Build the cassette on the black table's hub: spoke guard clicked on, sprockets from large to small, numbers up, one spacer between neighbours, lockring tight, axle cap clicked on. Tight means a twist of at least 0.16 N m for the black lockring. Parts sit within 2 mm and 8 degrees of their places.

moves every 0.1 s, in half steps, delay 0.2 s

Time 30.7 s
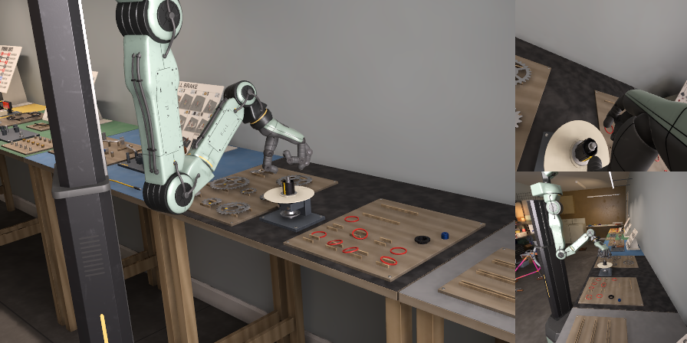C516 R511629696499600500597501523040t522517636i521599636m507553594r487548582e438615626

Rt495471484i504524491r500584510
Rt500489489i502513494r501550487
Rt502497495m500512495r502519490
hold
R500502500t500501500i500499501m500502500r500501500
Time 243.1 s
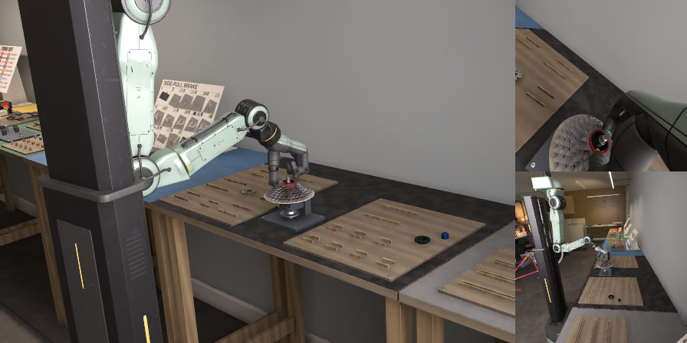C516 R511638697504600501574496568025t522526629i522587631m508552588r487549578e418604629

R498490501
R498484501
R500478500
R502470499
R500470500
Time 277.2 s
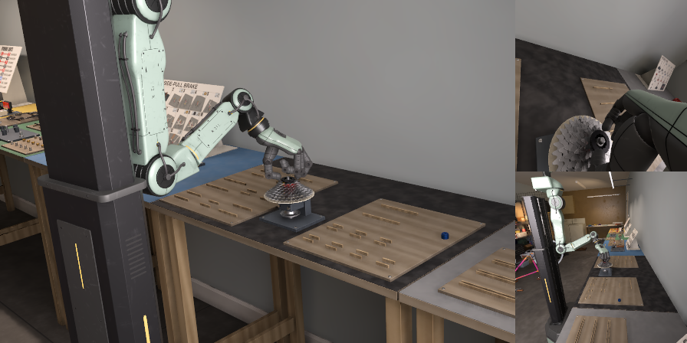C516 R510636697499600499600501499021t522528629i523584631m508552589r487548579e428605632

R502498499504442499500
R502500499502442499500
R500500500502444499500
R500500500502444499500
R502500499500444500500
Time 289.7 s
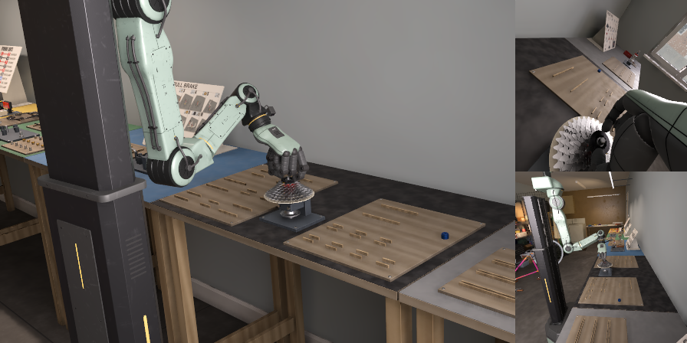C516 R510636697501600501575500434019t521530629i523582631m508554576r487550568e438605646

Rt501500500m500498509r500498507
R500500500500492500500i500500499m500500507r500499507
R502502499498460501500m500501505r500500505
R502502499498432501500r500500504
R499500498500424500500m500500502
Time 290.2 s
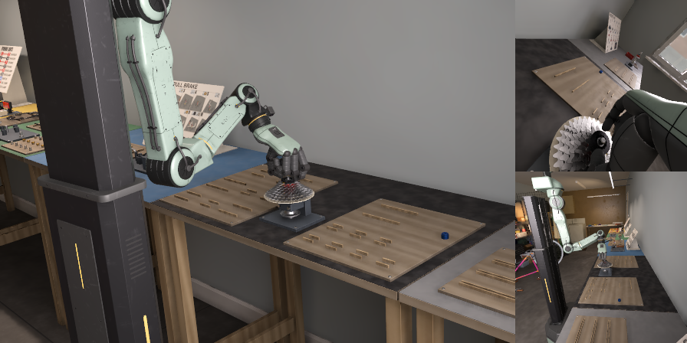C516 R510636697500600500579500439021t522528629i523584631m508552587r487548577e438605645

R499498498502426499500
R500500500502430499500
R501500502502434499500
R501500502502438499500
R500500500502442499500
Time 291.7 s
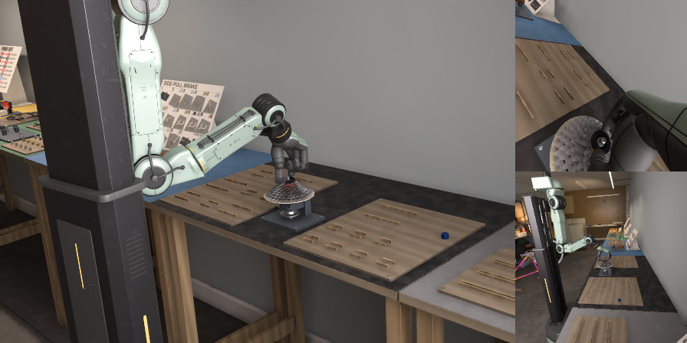C516 R511637697500600500540500592021t522528629i522584630m508552589r487548580e426605635

R501500502499414503500
R502500499499408503500
R502500499499420503500
R500498500499456503500
hold
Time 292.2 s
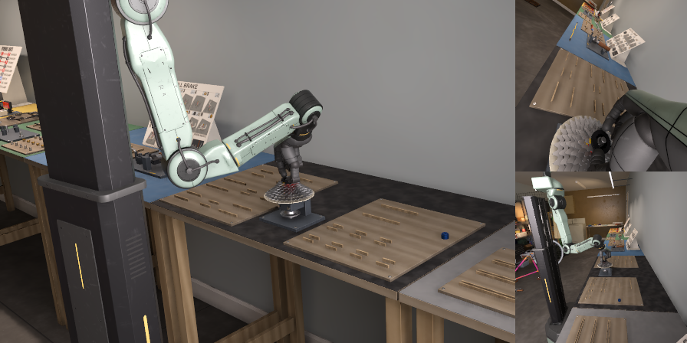C516 R511637697501600501462500593021t522528629i522584630m508552589r487548580e447604642

hold
hold
Rt500503500i500497500
Rt500505500i501495500
hold
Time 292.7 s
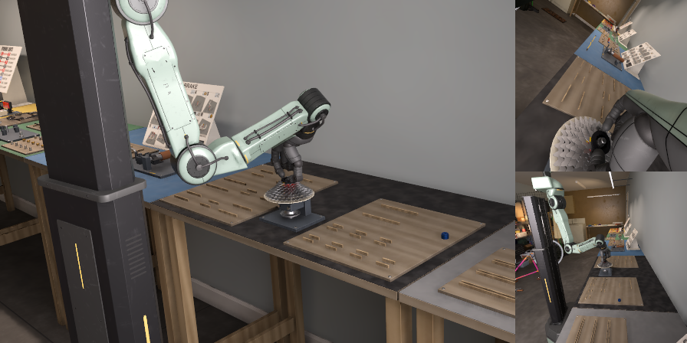C516 R511636697500600500452500588021t522529629i523584630m508552589r487548580e452603645

R500500500t500499499i500499499
Rt500502498i500496498m500500499r500500499
Rt501506497i501493497m500500496r500500496
R500500500500514500500t501508497i502491497
R500500500500554500500m500500496r500500496
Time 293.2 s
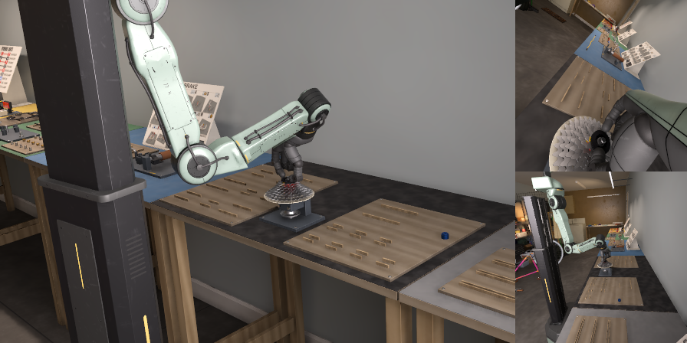C516 R511636697500600500452500588018t522530629i523582630m508552589r487548580e452603645

R499502498500584500500t500509497i501491497m500500496r500500497
R499502498500590500500m500500496r500500497
R499502498500586500500m500500496r500501497
R499502498499578498500t501509497m500500496r500501497
R500502500499572498500
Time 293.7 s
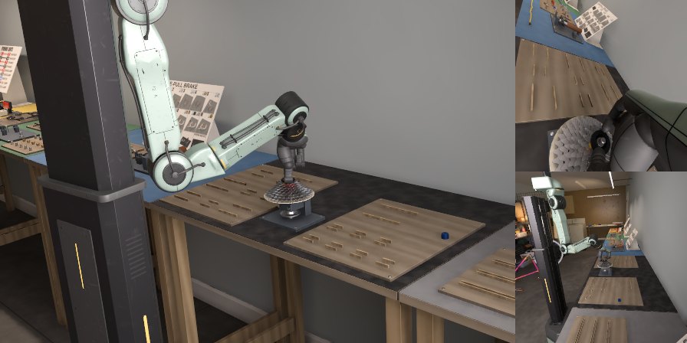C516 R511636697499600500511500599018t522530629i523582631m508552581r487548573e438605640

R500502500499568498500m500501497r500501497
R499502498501562497500
R500502500501558497500
R500502500500556500500m500501499r500502499
R500502500500556500500
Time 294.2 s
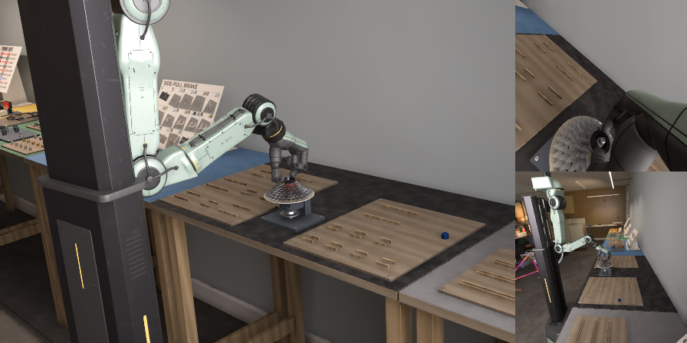C516 R511636697500600500569500572018t523530629i523582631m508553577r487550569e422604632

R500502500500556500500
R500502500500556500500
R500500500500556500500
R500502500500558500500
R500502500498562501500
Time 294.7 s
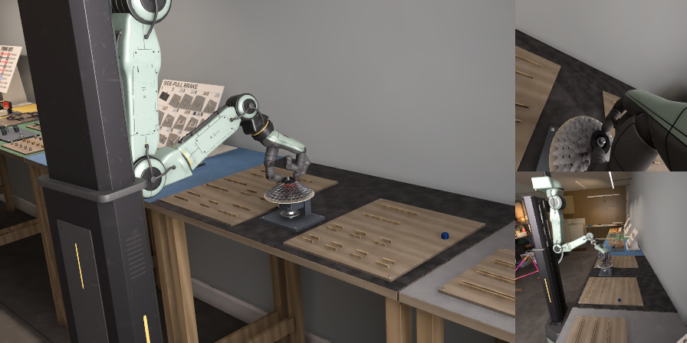C516 R511636697500600500596500526019t523530629i523582631m508554576r487552568e422604628

R500502500498566501500
R500502500500570500500
R500502500501578502500
R501502502499584503500
R501500502499560503500
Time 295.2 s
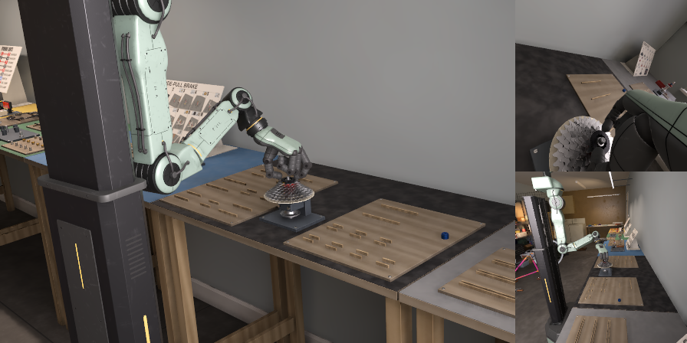C516 R510636697501600501593499464019t523530629i523582631m508554576r487552568e431605635

hold
hold
Rt501508498i501492497
Rt500503499i500497499
Rt499500500i500501500
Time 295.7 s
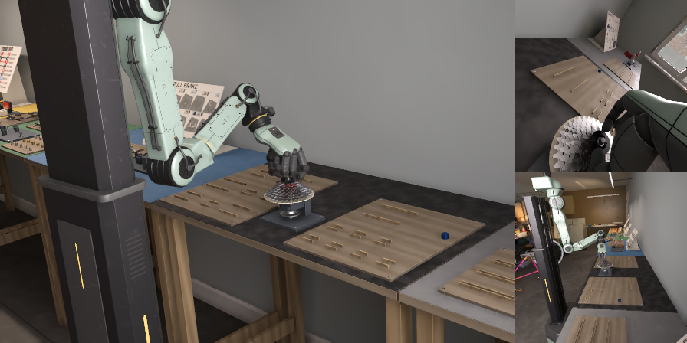C516 R510636697500600500575500434019t522530629i523582631m508554576r487552568e438605646

R500500500500500500500t500499500
Ri500501500
Rt500498500i500502500m500500501r500499501
R500502500500498500500t500499500m500499506r500498505
R500502500500470500500m500498509r500499506
R500500500500432500500m500498509r500499507
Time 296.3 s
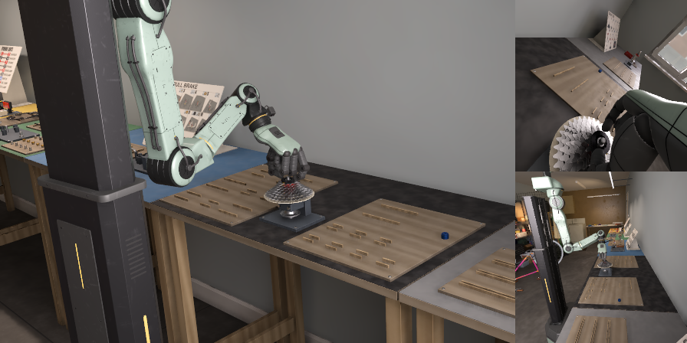C516 R510636697500600500576500435021t522529629i523584631m508554577r487551569e438605646

R499500498500418500500m500500507r500499506
R499498496502422499500r500498505
R499498498502428499500m500500502
R503500501502434499500m500500501
R503500501502438499500
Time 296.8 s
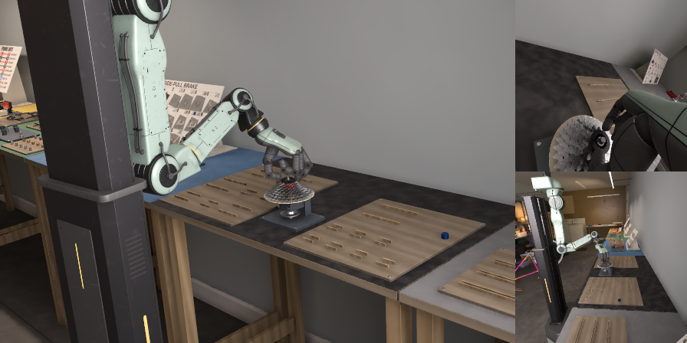C516 R510637697499600499600501490021t522528629i523584631m508553588r487548579e429605633

R500500500501442497500
R500500500501444497500
R500500500502444499500
R502498499502444499500
R502500499502444499500
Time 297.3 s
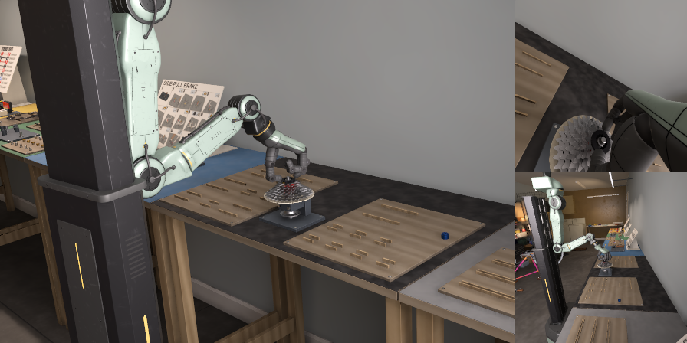C516 R511637697500600499591500541021t522529629i523584631m508553589r487548579e421604628

R501500502503444501500
R500500500501440502500
R502500499500436500500
R502500499500436500500
R500500500499430503500
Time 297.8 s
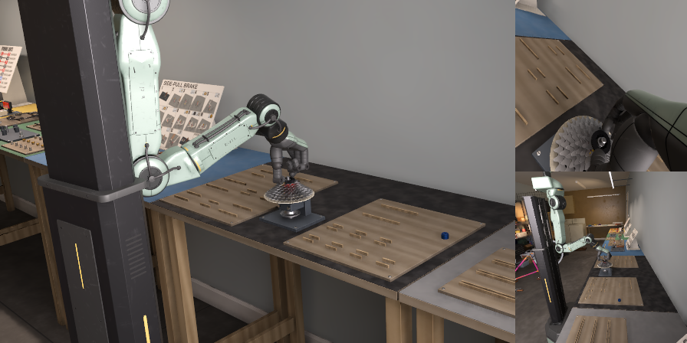C516 R511637697500600500551500586021t522529629i523584631m508553589r487548579e424605633

R500500500499422503500
R503500501501414502500
R503500501499406503500
R502498499498418501500
R500498500499456503500
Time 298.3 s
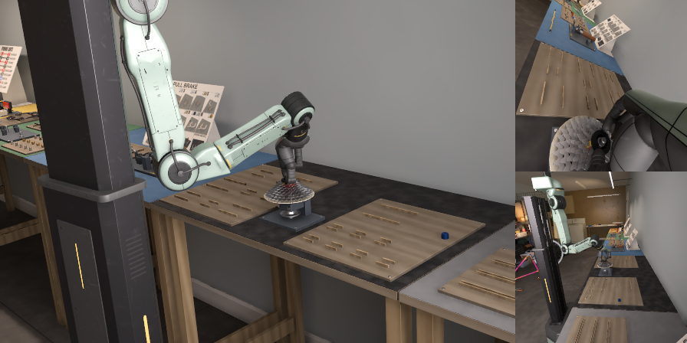C516 R511637697501600501479500598021t522529629i523584631m508553589r487548579e441605641

R498500501499488503500
hold
hold
Rt500503500i500497500
Rt500505500i500495500
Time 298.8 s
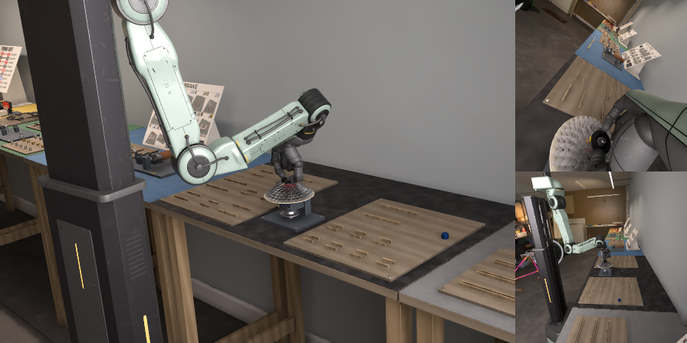C516 R511637697500600500451500587021t522529629i523584631m508553589r487548579e452603645

Ri500495500
Rt500500499i500499499
Rt501501498i501496498
Rt501505498i501493497m500500496r500500497
Rt501508497i502491496r500500496
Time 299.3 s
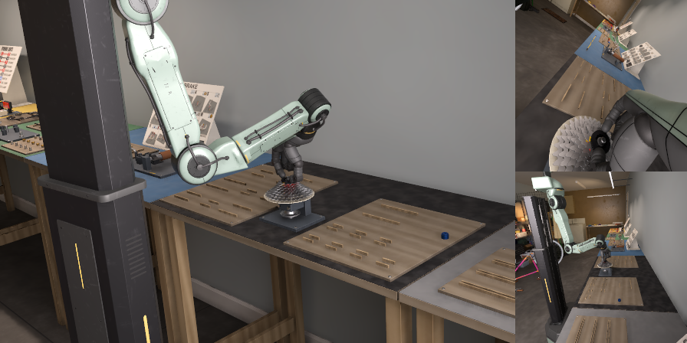C516 R511637697500600500452500587018t522531629i523582631m508553589r487548579e453603645

Rm500500496
R499500498500516500500t501509497i502490496m500500496r500500497
R499500498500554500500m500500496r500500497
R499500498500584500500m500500496r500500497
R499500498500590500500m500500496r500501497
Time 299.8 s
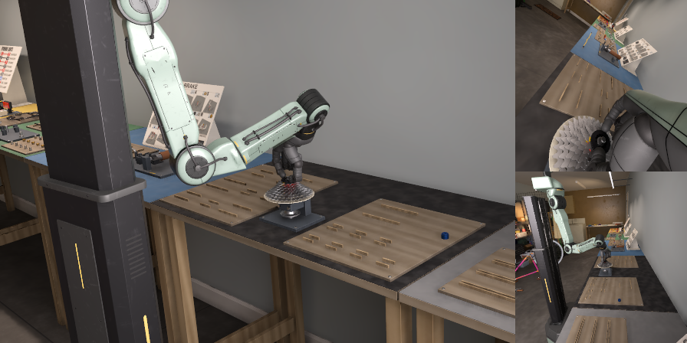C516 R511637697500600500461500592017t522531629i524582631m508553583r487548574e451603644

R499500498500586500500
R499500498501580497500m500500497r500501497
R499500498501572497500
R497500499499566498500m500501498r500501498
R498500501499564498500
